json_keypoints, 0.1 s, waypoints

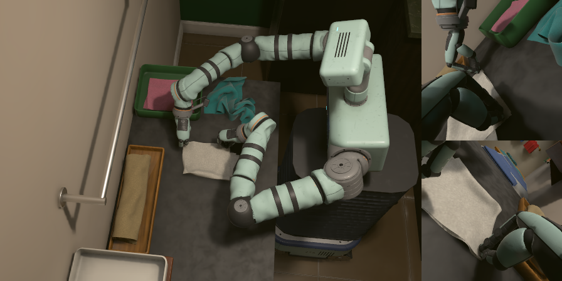R 583 63 16, 3 8 -100, -2 100 8, 0, tips 11 31 103, 19 34 103, 4 36 104. L 442 49 16, 7 0 -100, -100 -1 -7, 0, tips 11 -28 103, 16 -33 102, 4 -34 103. Base. Camera 444 799 1471, 3 -46 -89, -100 -9 2
{"right": {"points": [579.2, 52.9, 135.8, 583.5, 53.1, 15.4, 583.2, 73.0, 17.1], "thumb": [11.5, 30.9, 102.6], "index": [18.9, 34.3, 102.6], "middle": [3.8, 35.5, 104.1]}, "left": {"points": [433.6, 49.6, 136.1, 431.9, 49.2, 15.7, 451.8, 49.3, 17.1], "thumb": [11.2, -27.8, 103.5], "index": [15.9, -33.4, 101.9], "middle": [4.4, -34.2, 103.2]}, "base": [0.0, 0.0, 0.000]}

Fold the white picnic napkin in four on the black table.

{"right": {"points": [577.4, 58.9, 143.7, 581.5, 52.4, 23.5, 581.2, 73.2, 24.1], "thumb": [13.9, 41.7, 98.7], "index": [16.3, 29.2, 100.3], "middle": [4.1, 32.2, 102.2]}, "left": {"points": [439.9, 50.7, 143.9, 431.5, 50.8, 23.7, 451.5, 50.9, 24.0], "thumb": [13.8, -41.7, 99.0], "index": [16.6, -28.6, 99.1], "middle": [4.3, -32.4, 102.2]}, "base": [0.7, -0.4, 0.000]}
